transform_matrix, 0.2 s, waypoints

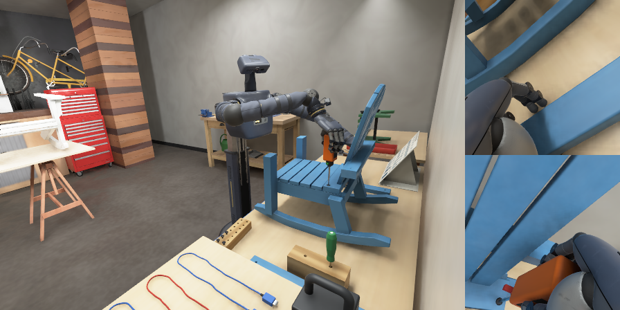R 646 -152 389, -2 -1 -100, 100 -10 -2, 37, tips 19 20 124, 20 71 125, 4 72 125, -13 66 123, -28 67 109. L 531 344 22, 0 0 -100, -18 98 0, 73, tips 15 -3 124, 24 -91 126, 6 -91 125, -10 -40 66, -22 -39 60. Base. Camera 1070 -1007 664, -74 60 -30, 65 76 -7
right matrix: 0.095 0.995 -0.019 0.646 0.995 -0.096 -0.006 -0.152 -0.008 -0.019 -1.000 0.389; gripper: 0.037; thumb: 0.019 0.020 0.124; index: 0.020 0.071 0.125; middle: 0.004 0.072 0.125; ring: -0.013 0.066 0.123; little: -0.028 0.067 0.109
left matrix: -0.984 -0.175 -0.002 0.531 -0.175 0.984 -0.003 0.344 0.003 -0.002 -1.000 0.022; gripper: 0.073; thumb: 0.015 -0.003 0.124; index: 0.024 -0.091 0.126; middle: 0.006 -0.091 0.125; ring: -0.010 -0.040 0.066; little: -0.022 -0.039 0.060
base: 0.000 0.000 0.000

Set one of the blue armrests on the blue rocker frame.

right matrix: 0.095 0.995 -0.019 0.646 0.995 -0.096 -0.006 -0.152 -0.008 -0.018 -1.000 0.390; gripper: 0.022; thumb: 0.019 0.050 0.115; index: 0.020 0.055 0.121; middle: 0.004 0.057 0.120; ring: -0.012 0.066 0.123; little: -0.027 0.067 0.109
left matrix: -0.984 -0.176 0.000 0.530 -0.176 0.984 -0.001 0.345 0.000 -0.001 -1.000 0.022; thumb: 0.015 -0.005 0.124; middle: 0.006 -0.090 0.125; little: -0.021 -0.039 0.060
